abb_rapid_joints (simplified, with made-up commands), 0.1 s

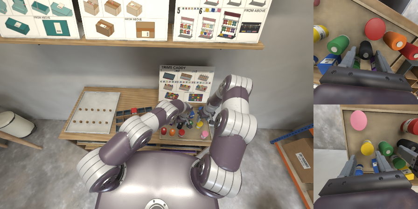R joints 18 55 22 85 -1 18 -31, 453 -320 938, 0 0 -100, -22 98 -1, 57. L joints -43 79 16 45 0 41 56, 434 -165 891, -1 1 -100, -22 98 1, 57. Torso joints 891. Base. Camera 15 0 1755, 57 2 -82, 4 -100 0
T_ROB_R: MoveAbsJ [18.3,54.6,21.9,85.1,-0.6,17.8,-30.6], v10, fine, tool0;
T_ROB_R: g_MoveTo 57.0;
T_ROB_L: MoveAbsJ [-43.4,78.7,15.7,45.0,-0.2,41.1,56.0], v10, fine, tool0;
T_ROB_L: g_MoveTo 56.7;
Set_torso [890.5];
Set_base [0.0,0.0,0.0];

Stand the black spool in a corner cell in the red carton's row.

T_ROB_L: MoveAbsJ [-43.4,78.8,15.5,44.8,-0.2,41.3,55.5], v10, fine, tool0;
T_ROB_L: g_MoveTo 29.7;
Set_base [0.0,-0.2,0.0];
